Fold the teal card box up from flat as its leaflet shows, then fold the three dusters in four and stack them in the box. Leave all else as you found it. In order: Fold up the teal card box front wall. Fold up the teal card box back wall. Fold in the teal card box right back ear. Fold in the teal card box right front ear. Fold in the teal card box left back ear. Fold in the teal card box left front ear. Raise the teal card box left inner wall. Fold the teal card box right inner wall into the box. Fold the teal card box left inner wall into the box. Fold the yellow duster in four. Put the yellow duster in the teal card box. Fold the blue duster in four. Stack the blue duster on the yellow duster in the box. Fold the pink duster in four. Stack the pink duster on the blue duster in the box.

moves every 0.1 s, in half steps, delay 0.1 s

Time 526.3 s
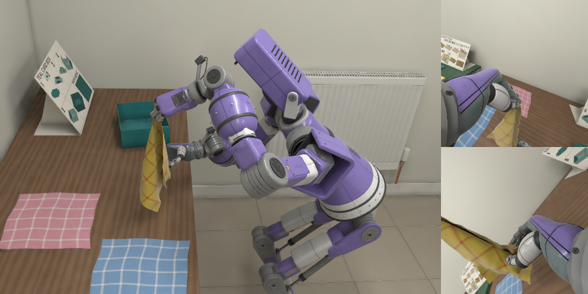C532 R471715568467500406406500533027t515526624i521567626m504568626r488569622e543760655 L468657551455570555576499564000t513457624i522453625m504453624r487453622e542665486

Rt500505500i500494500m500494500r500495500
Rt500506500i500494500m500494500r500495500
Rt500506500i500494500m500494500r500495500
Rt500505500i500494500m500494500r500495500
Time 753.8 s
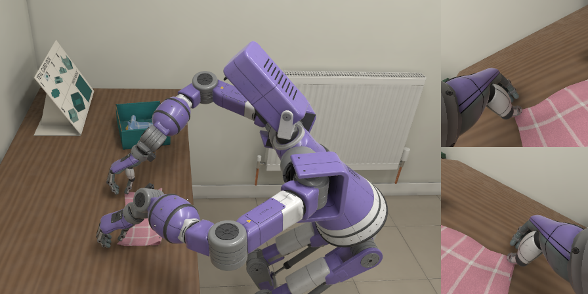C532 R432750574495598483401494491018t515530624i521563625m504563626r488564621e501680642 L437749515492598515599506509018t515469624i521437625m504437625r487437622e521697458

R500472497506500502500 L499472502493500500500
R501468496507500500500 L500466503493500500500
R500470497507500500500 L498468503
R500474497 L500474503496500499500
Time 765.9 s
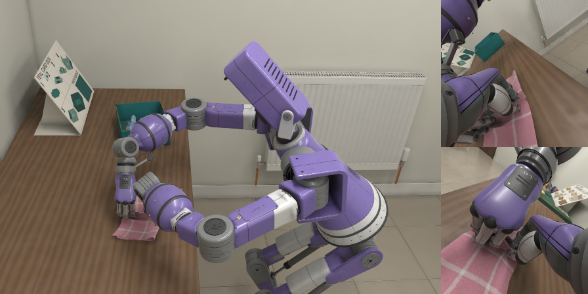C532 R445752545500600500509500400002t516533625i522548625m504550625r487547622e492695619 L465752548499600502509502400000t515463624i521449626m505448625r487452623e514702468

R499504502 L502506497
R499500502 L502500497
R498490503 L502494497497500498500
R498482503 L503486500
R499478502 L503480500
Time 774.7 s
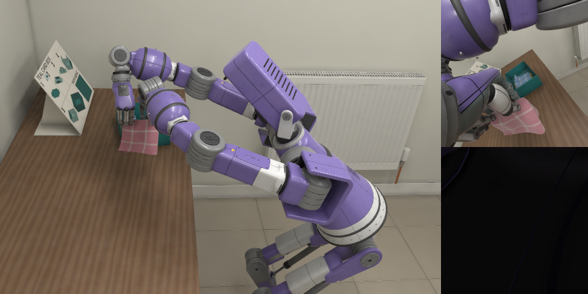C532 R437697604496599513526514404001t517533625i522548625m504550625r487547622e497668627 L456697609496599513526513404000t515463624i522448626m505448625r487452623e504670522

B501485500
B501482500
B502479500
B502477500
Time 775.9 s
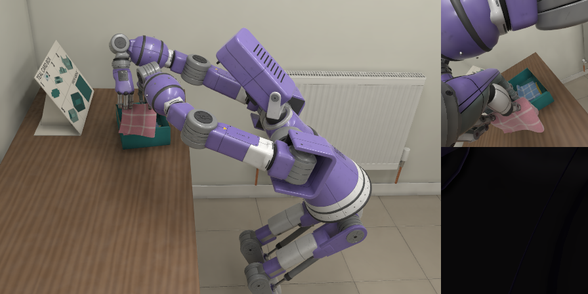C532 R431697636496599513526514404001t517533625i522548625m504550625r487547622e491668660 L450697641496599513526513404000t515463624i522448626m505448625r487452623e498670555

B503462500
B504460500
B504460499
B503459499
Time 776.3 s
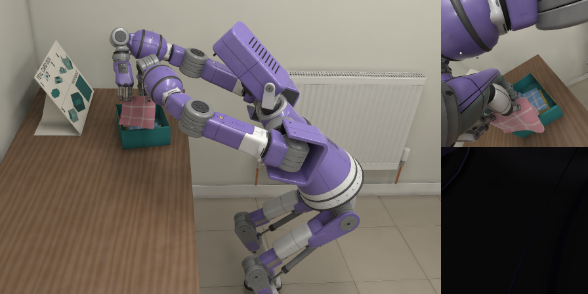C532 R428697652496599513526514404001t517533625i522548625m504550625r487547622e487668676 L447697657496599513526513404000t515463624i522448626m505448625r487452623e495670572

B503458500
R500500500 B503459500
B504458500
B504460500
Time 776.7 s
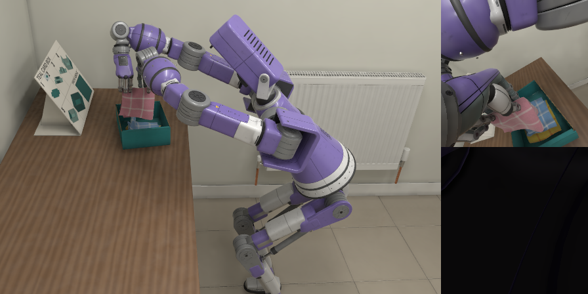C532 R425697667496599513526514404001t517533625i522548625m504550625r487547622e485668689 L444697672496599513526513404000t515463624i522448626m505448625r487452623e492670585

B504460500
B503461500
B503462499
B503463500
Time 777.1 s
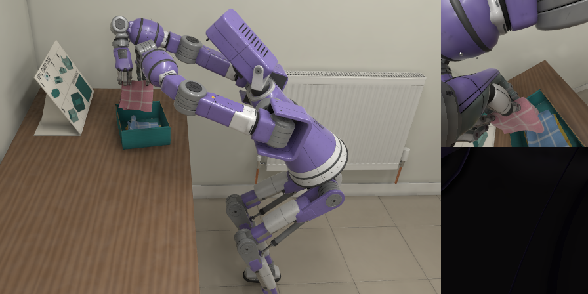C532 R422697684496599513526513404001t517533625i522548625m504550625r487547622e482668706 L441698689496599513526513404000t515463624i522448626m505448625r487452623e489670601

B503464500
B503465500
B503467499
B503470500
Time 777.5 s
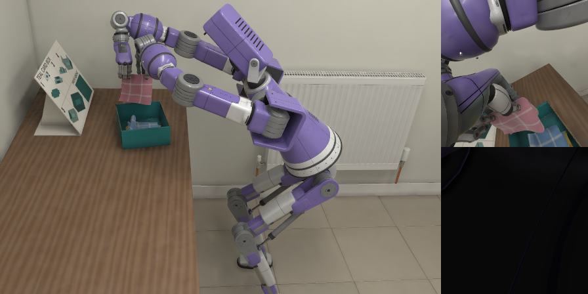C532 R419697699496599513526514404001t517533625i522548625m504550625r487547622e479668721 L438697704496599513526513404000t515463624i522448626m505448625r487452623e486670617

B502471500
B502474500
B502476500
B502479500
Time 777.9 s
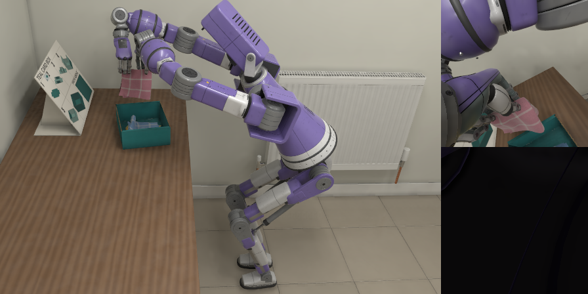C532 R417697713496599513526513404001t517533625i522548625m504550625r487547622e477668736 L436698718496599513525513404000t515463624i522448626m505448625r487452623e484670631

B502482500
B501484500
B501486500
B501489500
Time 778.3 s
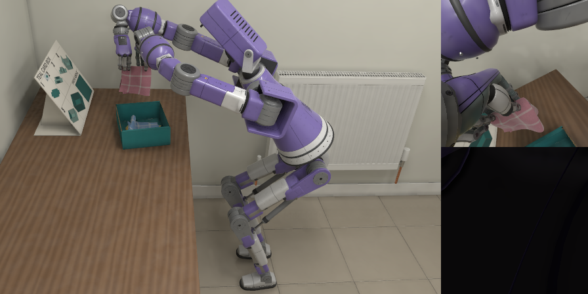C532 R415697720496599513526513404001t517533625i522548625m504550625r487547622e476668742 L435698725496599513525513404000t515463624i522448626m505448625r487452623e482670638

B501492499
B500495500
hold
hold
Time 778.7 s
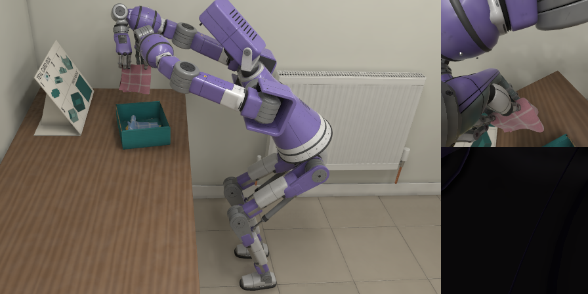C532 R415697723496599513526513404001t517533625i522548625m504550625r487547622e475668745 L434698728496599513525513404000t515463624i522448626m505448625r487452623e482670640

hold
hold
hold
hold
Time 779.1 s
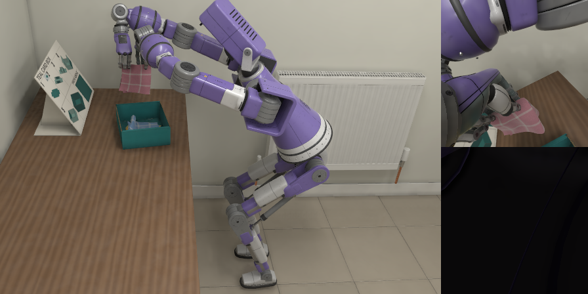C532 R415697723496599513526514404001t517533625i522548625m504550625r487547622e475668745 L434698728496599513525513404000t515463624i522448626m505448625r487452623e482670640

hold
R500500500 L500500500
hold
hold
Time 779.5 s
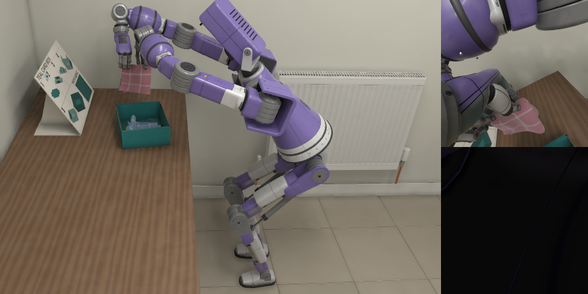C532 R415697723496599513526514404001t517533625i522548625m504550625r487547622e475668745 L434698728496599513525513404000t515463624i522448626m505448625r487452623e482670640

hold
hold
hold
hold
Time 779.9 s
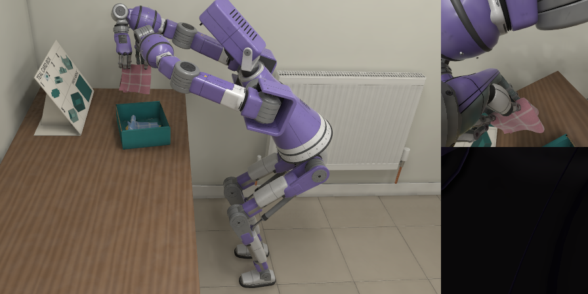C532 R415697723496599513526513404001t517533625i522548625m504550625r487547622e475668745 L434698728496599513525513404000t515463624i522448626m505448625r487452623e482670641

hold
hold
hold
hold
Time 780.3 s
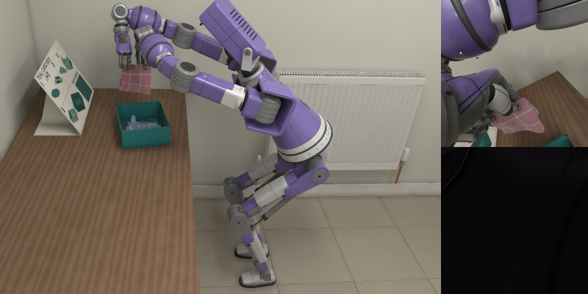C532 R415697723496599513526513404001t517533625i522548625m504550625r487547622e475668745 L434698728496599513525513404000t515463624i522448626m505448625r487452623e482670641

hold
hold
R500508500 L500508500
R498516499 L500516500
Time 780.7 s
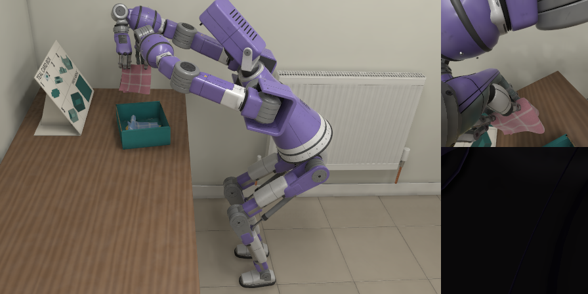C532 R415697723496599513526513404001t517533625i522548625m504550625r487547622e475668745 L434698728496599513525513404000t515463624i522448626m505448625r487452623e482670640

R498528499 L498526499
R498534499 L498532499
R498538499 L500538497502500501500
R500538497 L501538498
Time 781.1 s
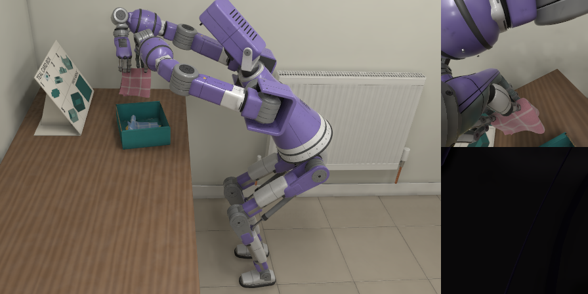C532 R415703723496599513526514404001t517533625i522548625m504550625r487547622e475672749 L434703728496599513525513404000t515463624i522448626m505448625r487452623e481674638

R501538496 L501538496
R502540494 L502540494
R502534491 L503534490
R504528485 L504526485e498508476
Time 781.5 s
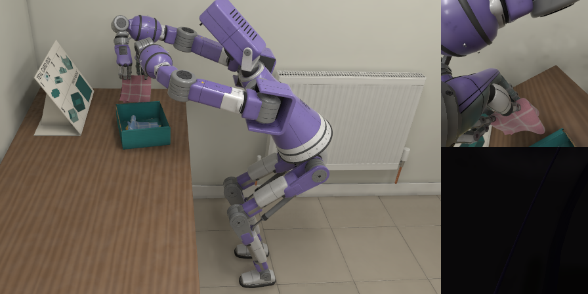C532 R415711722496599513526514404001t517533625i522548625m504550625r487547622e476676753 L434711727496599513525514404000t515463624i522448626m505448625r487452623e480678635

R507518478 L507518478e500502467
R509512472 L510512470e498498466
R509508464 L510508463
R510508460 L510508460
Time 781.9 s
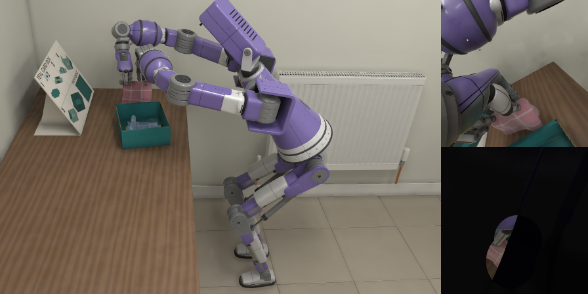C532 R416715718496599513526514404001t517533625i522548625m504550625r487547622e476678754 L435715723496599513525514404000t515463624i522448626m505448625r487452623e480678630

R510510460 L511510458
R509508462 L510508460
R509508462500500500500 L510508463
R510508463 L509510464
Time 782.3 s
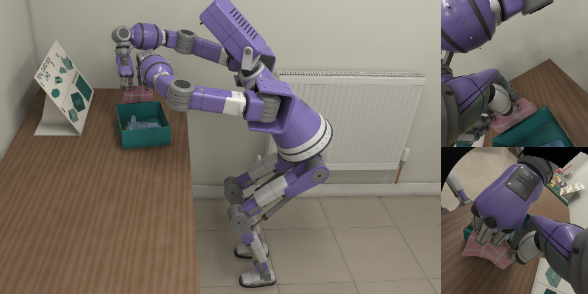C532 R419717708496599513526514404001t517533625i522548625m504550625r487547622e475679753 L438717713496599513525514404000t515463624i522448626m505448625r487452623e480679618

R509508464 L509510464
R508510466e498496493 L509510464e508498463
R508510466 L509508464
R510508467 L511508466
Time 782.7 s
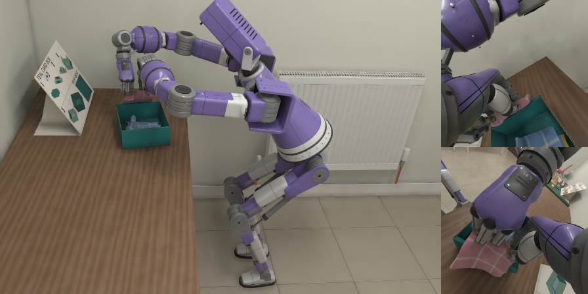C532 R421719701496599514525514404001t517533625i522548625m504550625r487547622e475679752 L440719706496599513525514404000t515463624i522448626m505448625r487452623e482680611

R509506472 L509506472
R504506481 L506508479
R502504491
R500502497
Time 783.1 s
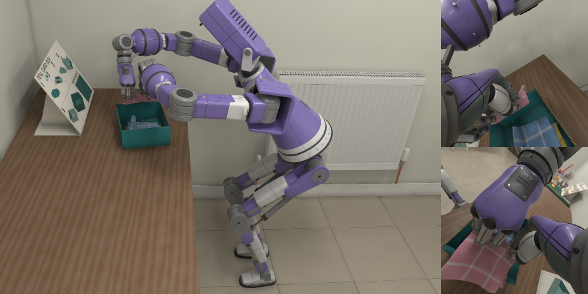C532 R422720696496599513525514404001t517533625i522548625m504550625r487547622e474679751 L441720701496599514525514404000t515463624i522448626m505448625r487452623e483681606

hold
hold
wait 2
R501504496 L502504494
R503508490 L504508488
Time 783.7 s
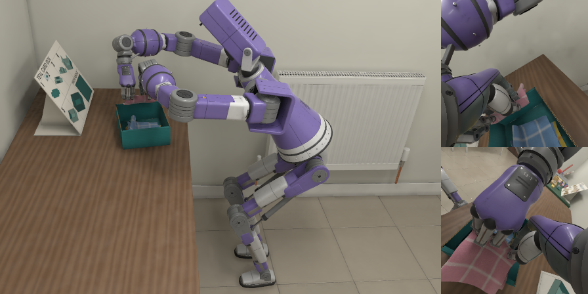C532 R422720695496599513525514404001t517533625i522548625m504550625r487547622e474679751 L441721701496599513525514404000t515463624i522448626m505448625r487452623e483681606

R505514484 L506512482
R506516479 L506516479
R505518476 L505518476500498497500
R505518476 L507520478
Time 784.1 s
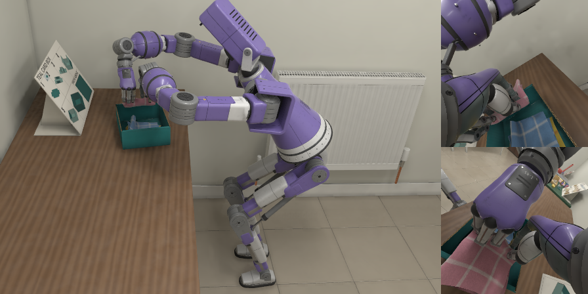C532 R423723692496599513525514404001t517533625i522548625m504550625r487547622e474681750 L442723697496599513525514404000t515463624i522448626m505448625r487452623e484683602

R506520479 L505520476
R504520481498500499500 L507520478
R504522481 L507522478497500500500
R506522479497500500500e498506493 L506522479496500499500e504498488
